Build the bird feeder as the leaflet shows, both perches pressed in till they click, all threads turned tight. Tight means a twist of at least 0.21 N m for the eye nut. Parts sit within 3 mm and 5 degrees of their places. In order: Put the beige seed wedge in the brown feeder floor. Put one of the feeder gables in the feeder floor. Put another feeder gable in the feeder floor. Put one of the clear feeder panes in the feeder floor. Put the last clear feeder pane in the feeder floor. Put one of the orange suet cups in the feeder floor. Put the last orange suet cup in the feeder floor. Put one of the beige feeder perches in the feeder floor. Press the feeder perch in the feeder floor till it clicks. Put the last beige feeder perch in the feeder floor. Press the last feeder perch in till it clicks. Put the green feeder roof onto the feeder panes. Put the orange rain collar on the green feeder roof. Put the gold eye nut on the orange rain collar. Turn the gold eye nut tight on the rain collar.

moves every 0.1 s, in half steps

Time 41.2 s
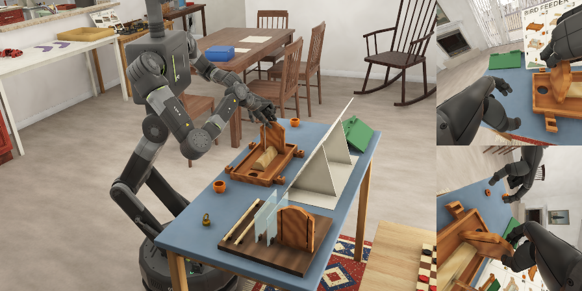C526 R547673648555578471546501589023t515527624i523566626m506566625r490541562l478540556e470657579 L540683689509592463400510500060t515491624i524416625m507416625r491460566l479460559e479647780

R494432473505510497500r500500502l500500503
R503430442509516496500t500496500i500504500m500505500r500500502l500500502
R510446411513520493500l500500502 L500498498
R517466389516524490500r500499501l501500501
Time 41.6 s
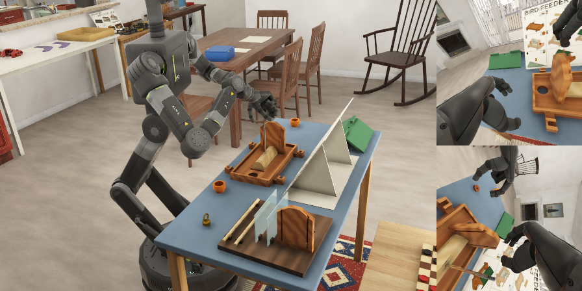C526 R547660639555578470554494584029t515525624i523569626m506569625r490541565l478539559e469654574 L540683689509592463400510500060t515491624i524416625m507416625r491460566l479460559e479647780

R517482379518530490500r500499501
R511490382520532489500
R506498388520534489500
R502502395520534487500
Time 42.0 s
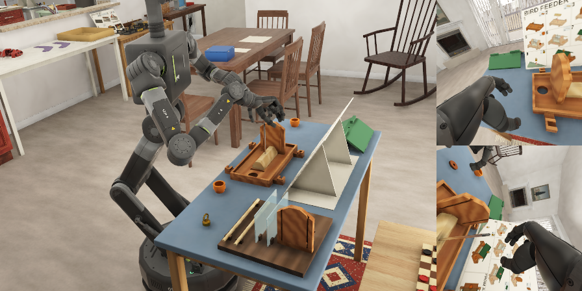C526 R549658616554578469569479569032t515524624i523570626m506571625r490540566l479539559e457654563 L540683689509592463401510500060t515491624i524416625m507416625r491460566l479460559e479647780

R497506402520534487500
R495508409522534487500
R494510413522534489500
R493508417520534489500
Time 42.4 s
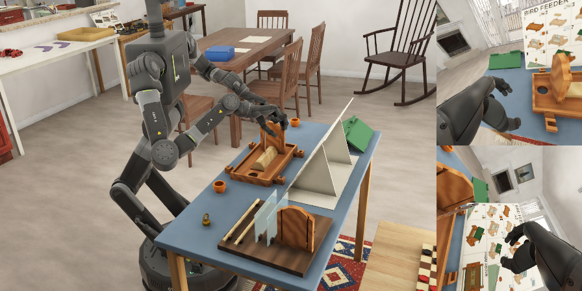C526 R548660598554578469580464548032t515524624i523570626m506571625r490540566l479539559e443657559 L540683689509593463401510500060t515491624i524416625m507416625r491460566l479460559e479647780

R492508422520534489500
R491508428520536487500
R490508431520536487500
R490506432520536487500
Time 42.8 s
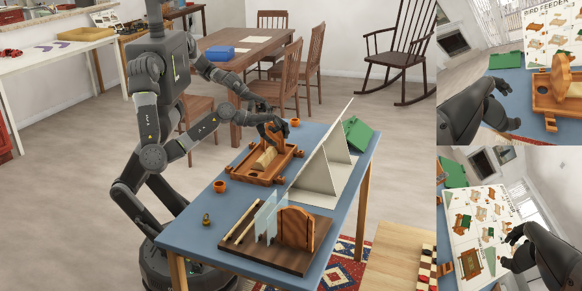C526 R546661583553578467585452522032t515524624i523570626m506571625r490540566l479539559e433661562 L540683689509593463401510500060t515491624i524416625m507416625r491460566l479460559e479647780

R491506434520534489500
R491506436522534489500
R491504436522534489500
R492504438520534487500
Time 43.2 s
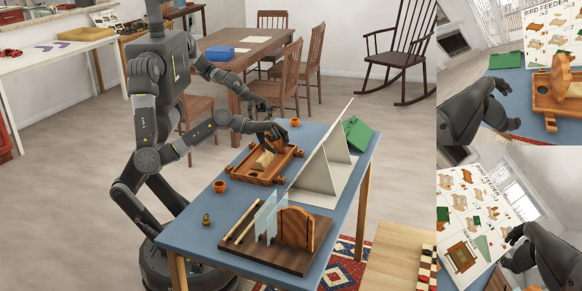C526 R544662570551579467583444495032t515524624i523570626m506571625r490540566l479540559e428665568 L540683689509593463401510500060t515491624i524416625m507416625r491460566l479460559e479647780

R494504440520536487500
R494504442520536489500
R494502442520534489500
R492502442522534489500
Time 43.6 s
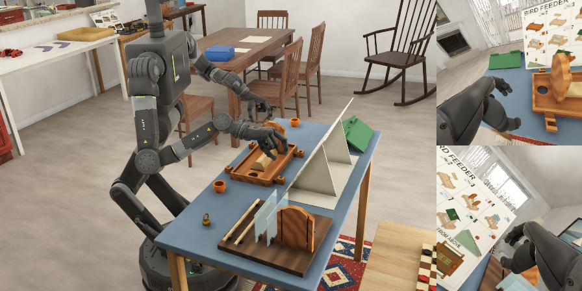C526 R543663560550580466575441471032t515524624i523570626m506571625r490540566l479540559e428670577 L540683689509593463401510500060t515491624i524416625m507416625r491460566l479460559e479647780

R492500442522534489500
R495500444520536489500
R495500444520536489500
R497500445520534487500
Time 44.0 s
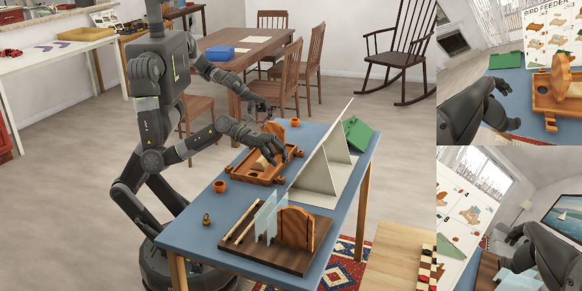C526 R541664547548581466558442444032t515524624i523570626m506571625r490540566l479540559e433673585 L540683689509593463401510500060t515491624i524416625m507416625r491460566l479460559e479647780

R497498445520534487500
R497500445522534489500e541502525
R495498446522534489500e535496502
R497498445520536489500e533492490
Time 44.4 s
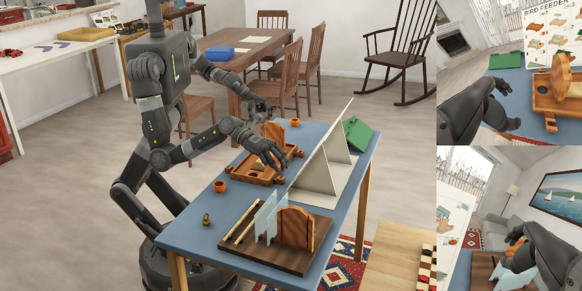C526 R540664537548582467539447424032t515524624i523570626m506571625r490540566l479540559e440674590 L540683689509593463401510500060t515491624i524416625m507416625r491460566l479460559e479647780

R497498445520536489500e537490489
R497496445520534489500e539488491
R497496445522534489500e540486486
R499496445522534489500e545484489
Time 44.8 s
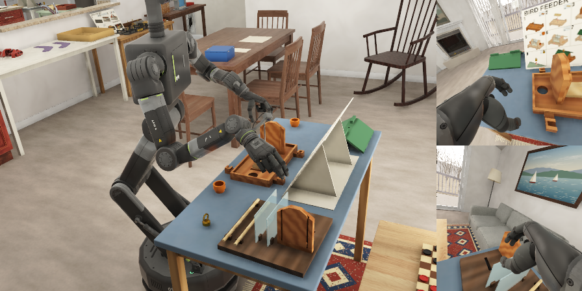C526 R539663526547582468515457411032t515524624i523570626m506571625r490540566l479540559e447671587 L540683689509593463401510500060t515491624i524416625m507416625r491460566l479460559e479647780

R499496445520534489500e550482494
R501496444520534489500e553480498
R501496444520534487500e548476487
R501496442522536487500e549472480
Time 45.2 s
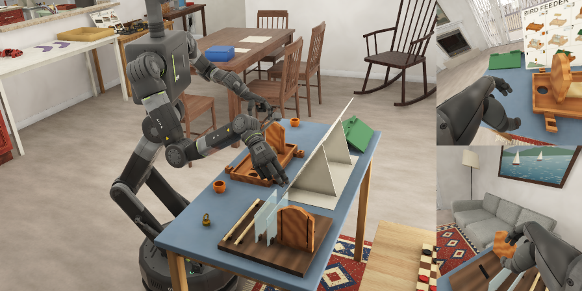C526 R539663515546583469491470405032t515524624i523570626m506571625r490540566l479540559e457667585 L540683689509593463401510500060t515491624i524416625m507416625r491460566l479460559e479647780

R500496440522536489500
R501496442522534489500
R503496442520534489500
R503498442520532489500
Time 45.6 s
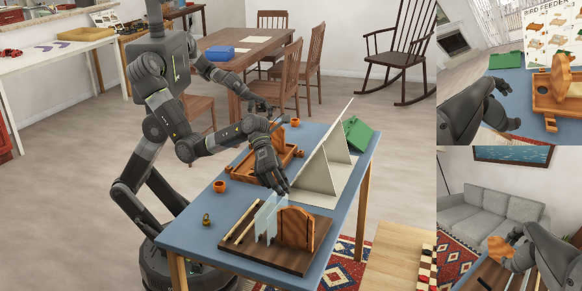C526 R540663504546584470466486407032t515524624i523570626m506571625r490540566l479540559e467661582 L540683689509593463401510500060t515491624i524416625m507416625r491460566l479460559e479647780

R505498441518532490500
R504502450516528490500
R504508464511520493500
R504508481507510496500
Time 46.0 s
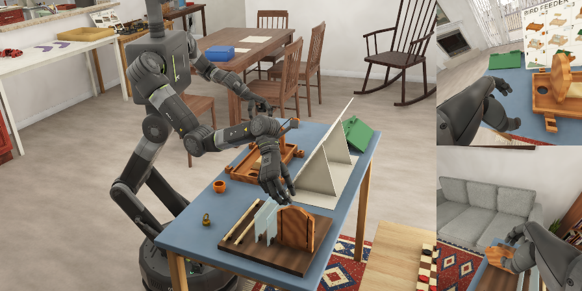C526 R541663494546584471449499414032t515524624i523570626m506571625r490540566l479540559e475653578 L540683689509593463400510500060t515491624i524416625m507416625r491460566l479460559e479647780

R501504494
hold
hold
hold
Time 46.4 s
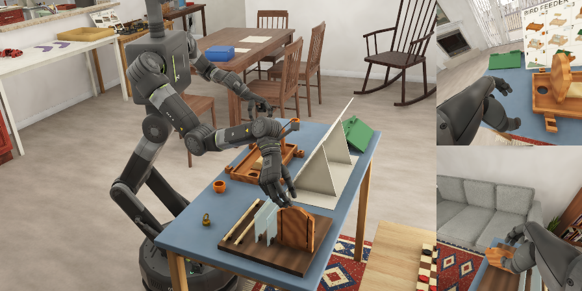C526 R541664493546584472447500415032t515524624i523570626m506571625r490540566l479540559e476652577 L540683689509593463400510500060t515491624i524416625m507416625r491460566l479460559e479647780

hold
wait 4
R504510499
R507524496
R511536495
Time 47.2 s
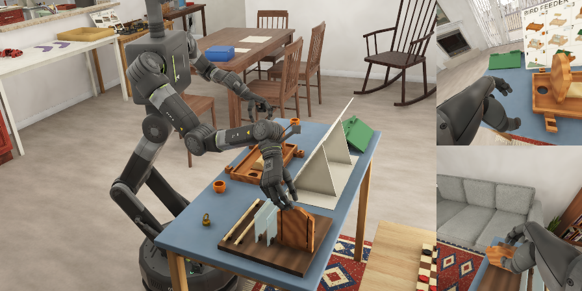C526 R542667493546584472448500415032t515524624i523570626m506571625r490540566l479540559e476652577 L540683689509593463400510500060t515491624i524416625m507416625r491460566l479460559e479647780

R511540493t500503500i500496500m500497500
R507534494t500505500i500494500m500495500
R505524495i500494500m500495500
R501512498t500504500i500494500m500495500
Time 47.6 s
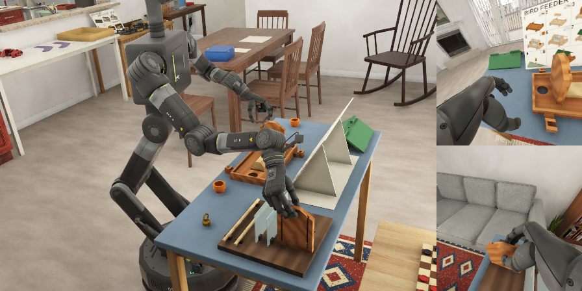C526 R544674491546584472448500415022t515528624i523564626m506566625r490540566l479540559e476652577 L540683689509593463400510500060t515491624i524416625m507416625r491460566l479460559e479647780

Rt500504500i500494500m500495500
Rt500504500i500494500m500495500
Rt500504500i500493500m500495500
Rt500499500i500498499m500495500
